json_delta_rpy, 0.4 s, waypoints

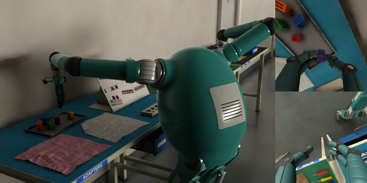R 249 -472 979, -1 0 -100, -2 100 0, 40, tips 0 -29 145, 12 28 146, -12 28 146. L 602 430 905, 0 0 -100, 98 -22 0, 18, tips 0 18 145, 12 -16 146, -12 -18 147. Base. Camera -1154 1160 1481, 78 -56 -28, -59 -81 -2

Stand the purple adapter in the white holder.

{"right": {"position": {"x": 0.0, "y": 0.1, "z": 0.5}, "rotation": {"roll": 0.0, "pitch": -0.1, "yaw": 0.0}, "thumb": {"thumb_x": 0.0, "thumb_y": -0.1, "thumb_z": -0.1}, "index": {"index_x": 0.0, "index_y": 0.2, "index_z": 0.0}, "middle": {"middle_x": 0.0, "middle_y": 0.2, "middle_z": 0.0}}, "left": {"position": {"x": -40.9, "y": -65.9, "z": 9.0}, "rotation": {"roll": -0.4, "pitch": 0.1, "yaw": -21.2}, "grip": 0.03, "thumb": {"thumb_x": 0.0, "thumb_y": -7.2, "thumb_z": -2.3}, "index": {"index_x": 0.0, "index_y": 4.1, "index_z": -1.4}, "middle": {"middle_x": 0.0, "middle_y": 8.6, "middle_z": -2.9}}}
